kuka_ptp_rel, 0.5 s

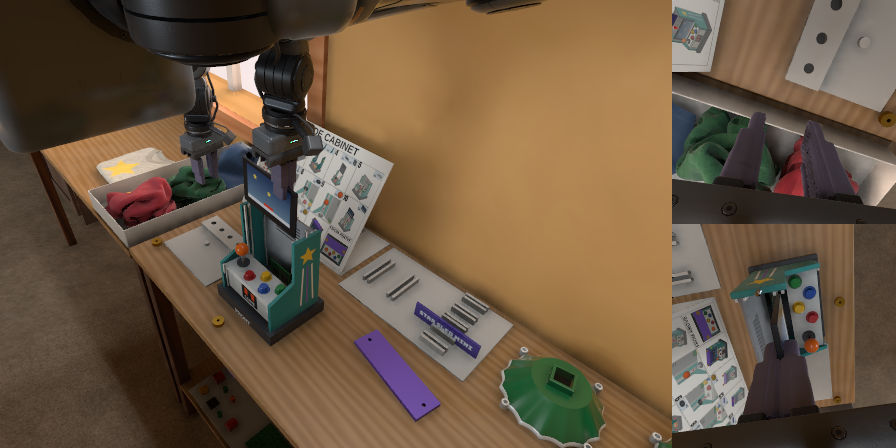R joints 92 13 -111 128 -70 -11 112, 272 -32 321, 0 4 -100, -100 0 0, 4. L joints 75 62 -125 105 -44 -18 -133, 333 372 142, 0 0 -100, -99 -17 0, 33. Torso joints 710. Base. Camera -122 -534 728, 58 55 -60, 71 -70 6

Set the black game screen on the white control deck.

R: PTP_REL {A1 -0.99, A2 0.46, A3 -1.03, A4 -0.30, A5 0.52, A6 -1.37, A7 -0.94}
R: GRIP(0.2)
